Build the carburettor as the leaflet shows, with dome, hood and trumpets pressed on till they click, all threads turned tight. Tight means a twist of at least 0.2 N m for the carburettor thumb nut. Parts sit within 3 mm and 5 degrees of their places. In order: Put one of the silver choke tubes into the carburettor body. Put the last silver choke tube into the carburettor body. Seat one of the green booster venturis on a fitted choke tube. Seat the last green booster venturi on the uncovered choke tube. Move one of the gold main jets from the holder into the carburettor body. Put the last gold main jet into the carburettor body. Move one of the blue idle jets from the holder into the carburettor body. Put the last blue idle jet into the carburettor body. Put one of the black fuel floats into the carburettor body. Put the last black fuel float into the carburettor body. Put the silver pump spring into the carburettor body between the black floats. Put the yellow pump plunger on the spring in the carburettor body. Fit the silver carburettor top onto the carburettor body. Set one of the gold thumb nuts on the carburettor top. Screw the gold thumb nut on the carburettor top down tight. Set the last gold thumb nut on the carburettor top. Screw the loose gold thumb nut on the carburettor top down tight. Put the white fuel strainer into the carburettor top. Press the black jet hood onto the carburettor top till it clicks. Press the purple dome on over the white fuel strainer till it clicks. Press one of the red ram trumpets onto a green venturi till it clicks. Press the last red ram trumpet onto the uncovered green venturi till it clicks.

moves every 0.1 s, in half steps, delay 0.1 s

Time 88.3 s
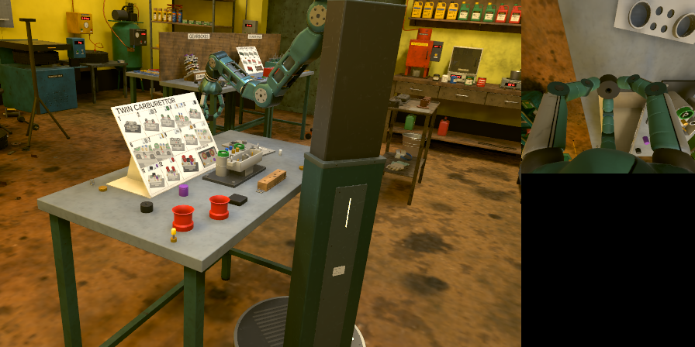C521 R451600680500600500553500415030t500477652i521512652m479512652e511566628

R501498498 B477501468
R506494496 B468501453
B459502443
R506496496 B452503434
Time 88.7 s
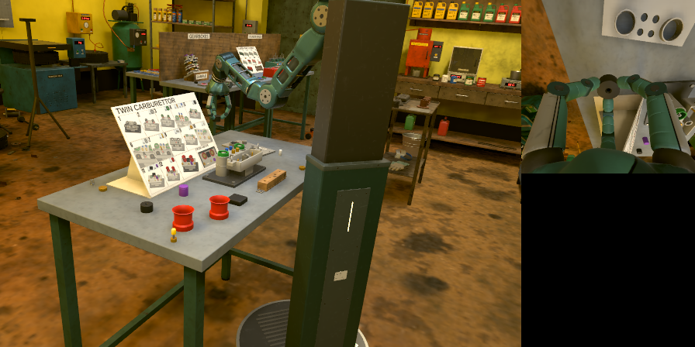C521 R462600681500600500547500412030t500477652i521512652m479512652e517566624

B447504426
R500500500 B443505422
B440505420
B439505419
